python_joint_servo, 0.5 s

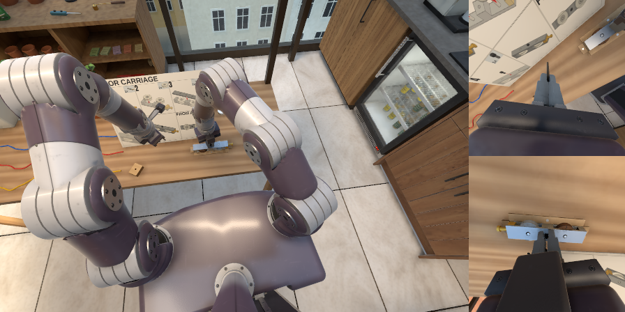R joints -22 55 15 86 -1 23 -166, 464 -24 41, 1 0 -100, -15 99 0, 9. L joints -2 25 25 109 -3 1 128, 479 172 152, 34 -1 -94, -79 -55 -28, 4. Torso joints 842. Camera 4 -16 817, 43 -11 -90, -26 -97 0
right.servo_j([-0.390, 0.954, 0.264, 1.507, -0.009, 0.407, -2.893])
right.gripper.move(0.009)
left.servo_j([-0.041, 0.443, 0.429, 1.909, -0.045, 0.009, 2.235])
left.gripper.move(0.004)
torso.move(0.842)

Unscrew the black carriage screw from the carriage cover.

right.servo_j([-0.390, 0.954, 0.267, 1.503, -0.013, 0.411, -2.698])
right.gripper.move(0.024)
left.servo_j([-0.043, 0.438, 0.438, 1.903, -0.053, 0.011, 2.244])
left.gripper.move(0.000)
